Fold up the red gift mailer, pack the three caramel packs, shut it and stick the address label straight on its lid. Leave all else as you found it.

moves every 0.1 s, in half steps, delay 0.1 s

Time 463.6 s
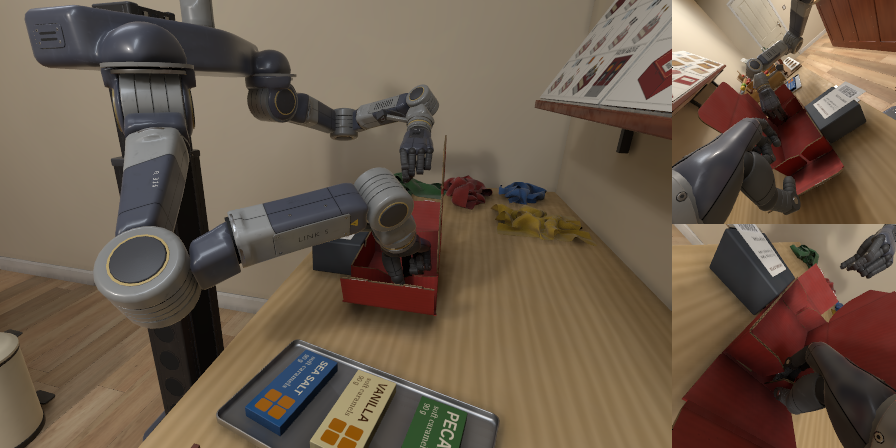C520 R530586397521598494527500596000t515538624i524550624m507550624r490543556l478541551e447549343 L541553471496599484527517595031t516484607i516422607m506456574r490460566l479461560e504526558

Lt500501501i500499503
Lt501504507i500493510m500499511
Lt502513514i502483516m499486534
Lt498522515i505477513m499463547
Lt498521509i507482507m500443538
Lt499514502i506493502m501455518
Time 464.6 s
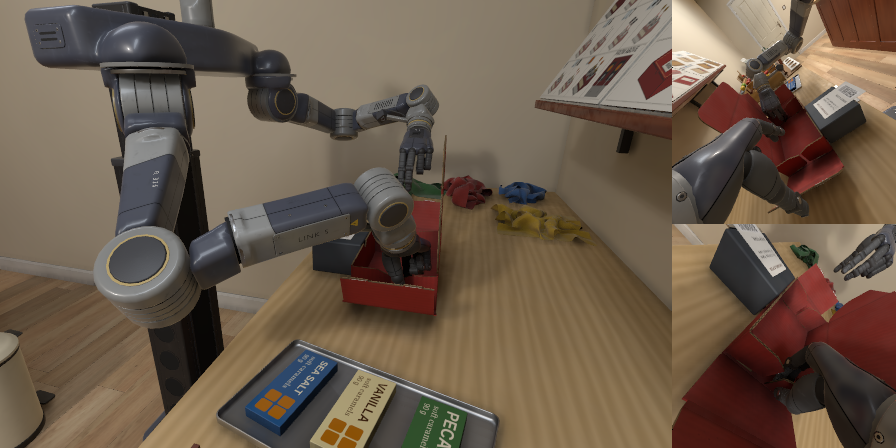C520 R530586397521598494527500596000t515538624i524550624m507550624r490543556l478541551e447549343 L541553471496599483527517595096t515511623i524395624m506396625r490460566l479461560e504526558

hold
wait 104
L505504516t500489501i500506501m500507500
L510508533t500483501i500512501m500513500e487502510
L512508541t500484501i500513500m500513500e485498514
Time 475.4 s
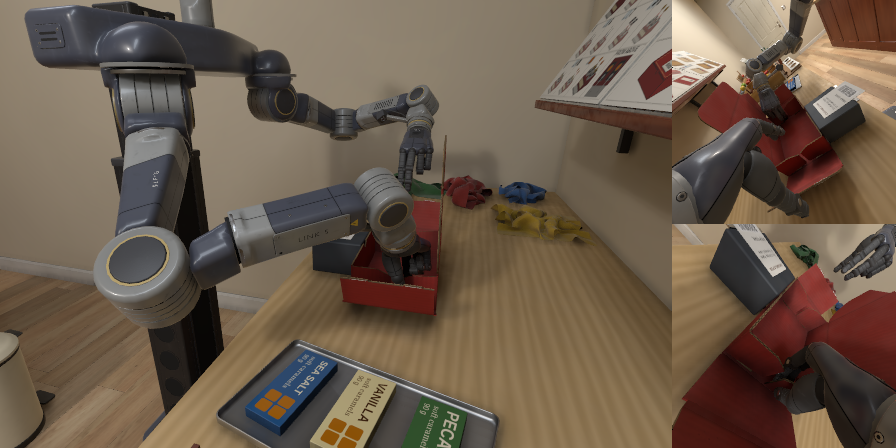C520 R530586397521598494527500596000t515539624i524550624m507550624r490543556l478541551e447549343 L542554472496599484527517595096t515510623i524396625m506395625r490460566l479461560e503526558

L511508542t500487500i500511500m500513500e485500511
L512508541i500512500m500512500e485500511
L511510540t500493500i500506500m500511500
L511512540500500500500i500505500m500505500
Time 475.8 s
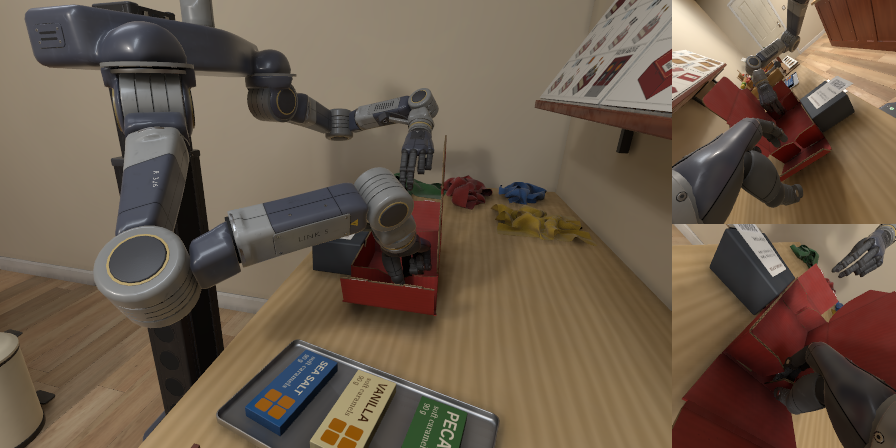C520 R530586397521598494527500596000t515538624i524550624m507550624r490543556l478541551e447549343 L545556482496598483527517595065t515492624i524412625m506413625r490460566l479461560e500526561

L510514538498502501500t500499500i500501500m500500501
L510522533497502502500t500491500i500505500m500503500r500500499l500500499
L508532525492500502500t499499500i500503500m500501500r499500500l501500500
L506538518490500503500t500493500i500504500m500505499r500500499l500500499
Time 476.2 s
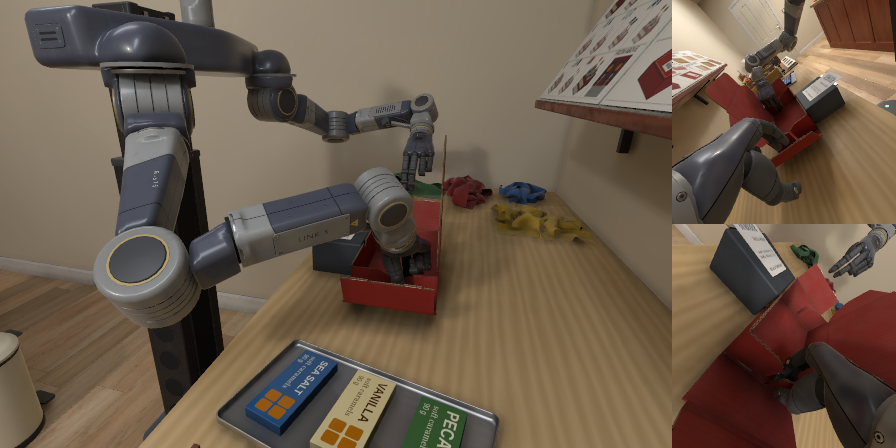C520 R530586397521598494527500596000t515538624i524550624m507550624r490543556l478541551e447549343 L547559490495598481527519594055t515487624i524417625m506417626r490460566l479461560e497529562

L503542512490500503500t500503500i500501500m500499500r500500501l500500501e489524497
L502544508490500503500t500503500i500499500m500499500e488524495
L501540502489500502500i500499500e491528492
L492526475492500502500e497524490
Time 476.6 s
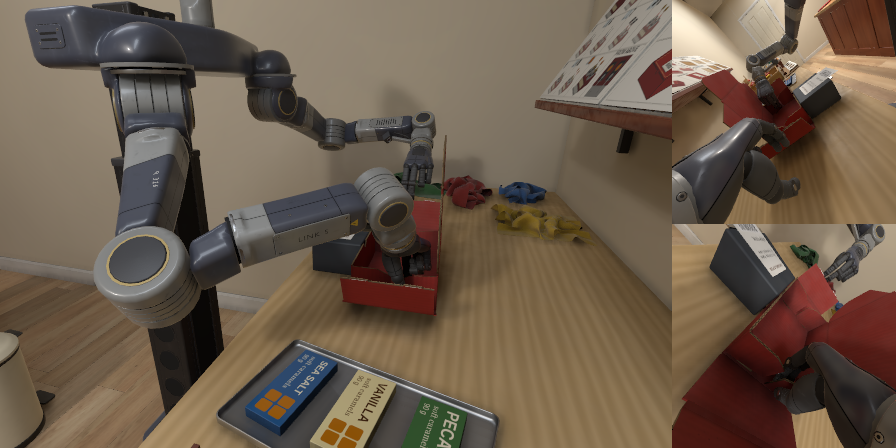C520 R530586397521598494527500596000t515538624i524550624m507550624r490543556l478541551e447549343 L548569493492596473527528592051t515485624i524420625m506419625r490460566l479461560e494535561

L483512447e503516489
L481498435498500501500e506514487
L482490437494500501500e506514487
L482488441488500503500e504518486
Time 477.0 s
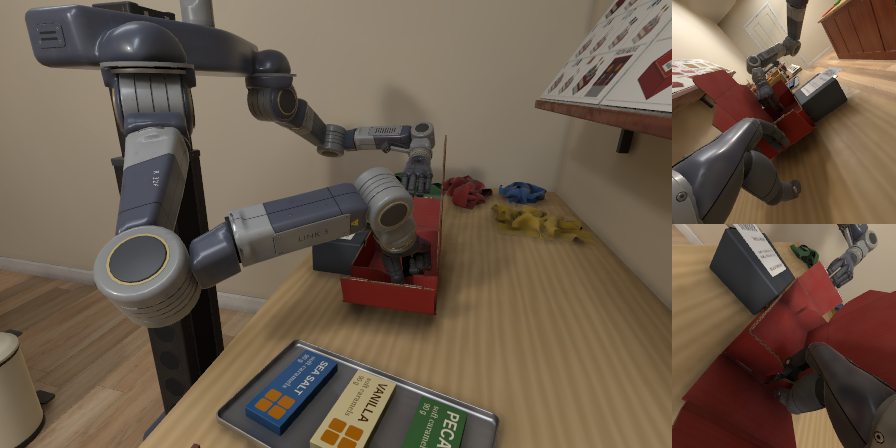C520 R530586397521598494527500596000t515538624i524550624m507550624r490543556l478541551e447549343 L545572484491595469526532591053t515487624i524419625m506419625r490460566l478461560e494539558

L484490445484500505500e501522486
L482496441482500506500e501528481
L482502441484502505500m500488502e501528478
L487504457492502502500i500497500m500485503
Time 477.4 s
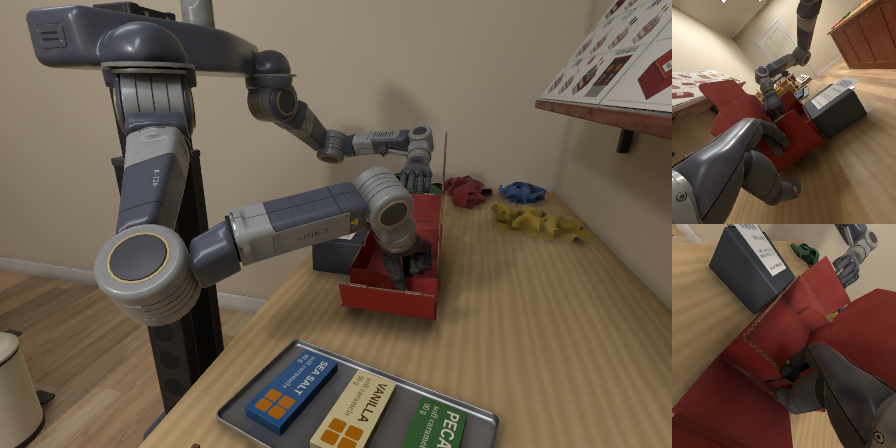C520 R530586397521597493527501596000t516537624i524551624m507548623r490543556l478541551e447549343 L542569473489590458524543587047t515487624i524422625m506430623r490460566l478461560e494544556

Lm500483503
Ri496486493l500501500 Li500495500m500481503
Lm500479503
L496504489i500495500m500478502
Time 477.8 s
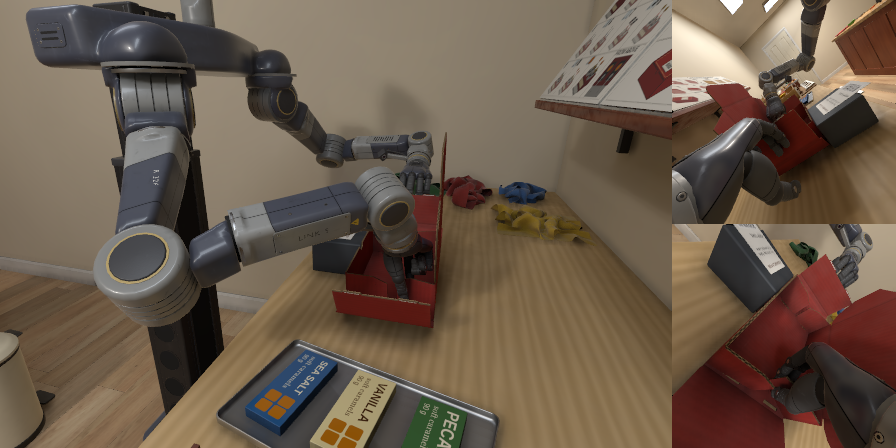C520 R530586396521597493528501596000t519536625i525551624m506545622r490543556l478541551e447549343 L541569469488588454524548585047t515487624i524422625m506429624r490460566l478461560e494546554

L500504496506502499500m500477502
Ri494490495 L504504502512504497500m499478501
L509504508514504496500i500501500m499480501
L512504512514504496500i500502500
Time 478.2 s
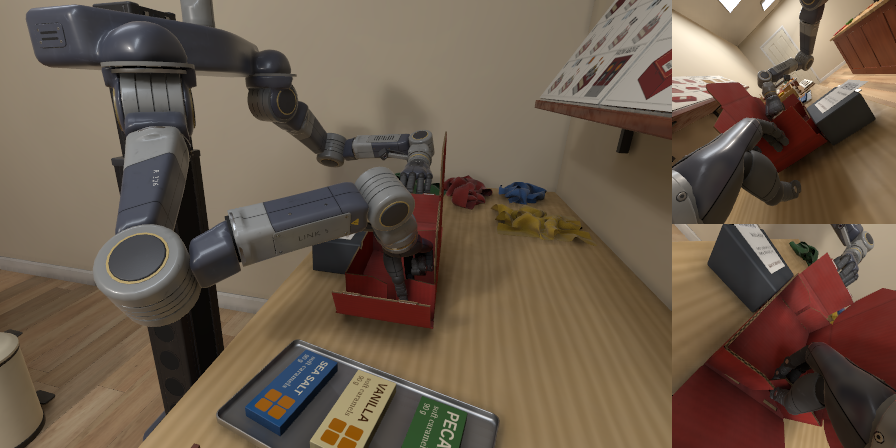C520 R530586396521597493528501596000t520535625i526549623m506543621r490543556l478542551e447549342 L542569471488589456525545586055t515487624i524417625m507418626r490460566l478461560e495545554

Ri496488494m499493495 L512502516514502496500m498490500
L511500519512502497500m498496499
L505500513m499500499
Lm500503499
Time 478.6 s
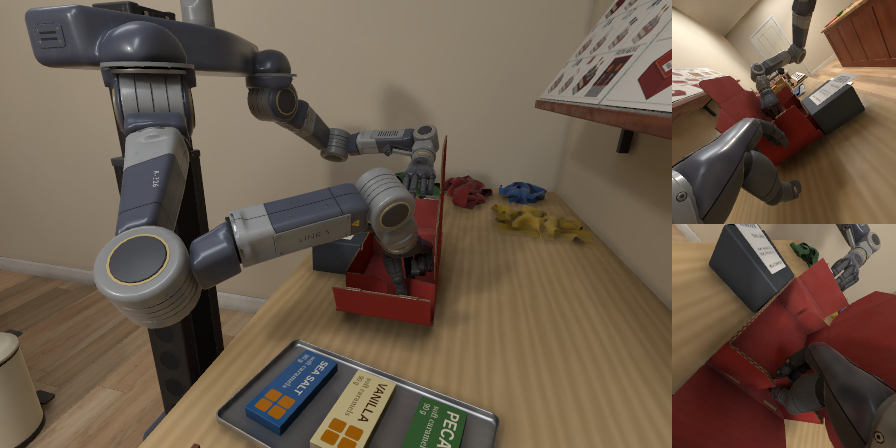C520 R530586396521598493528501596000t519536625i525550624m505543621r490543556l478542551e447549343 L545570475489593465528537589060t515487624i524419625m506407626r490460566l478461560e497541555

L501500502502500499500m501511500
Lm501511500
Lm501509500
hold
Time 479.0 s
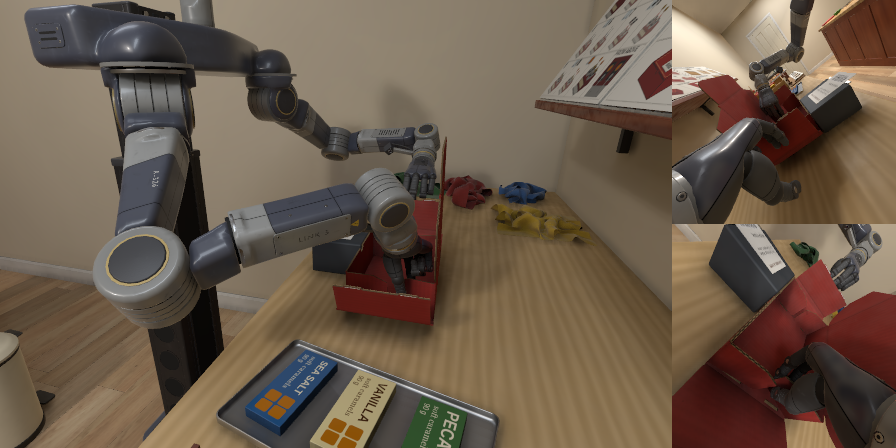C520 R530586396521597493528501596000t519536625i526550624m505543621r490543556l478542551e447549343 L545570475489593466529536589056t515487624i524419625m506415626r490460566l478461560e498541555

L498500501
L497500502
hold
hold
